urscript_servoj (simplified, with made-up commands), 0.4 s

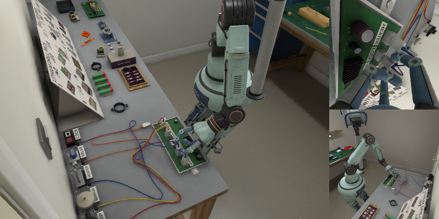R joints -61 33 125 82 -54 -24, 351 324 44, 77 -10 -63, 63 -7 78, 38, tips 0 28 102, 22 13 147, -23 13 147. Torso joints 261. Base. Camera 696 819 901, -32 -61 -73, -90 43 3
servoj([-1.0673, 0.5749, 2.1902, 1.4282, -0.9368, -0.4260])
rq_move(187)
set_thumb([0.000, 0.028, 0.102])
set_index([0.022, 0.013, 0.147])
set_middle([-0.023, 0.013, 0.147])
set_torso([0.261])
set_base([0.000, 0.000, 0.0000])

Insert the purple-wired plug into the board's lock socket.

servoj([-0.9729, 0.4328, 2.1503, 1.6976, -0.6658, -0.8467])
set_middle([-0.022, 0.013, 0.148])
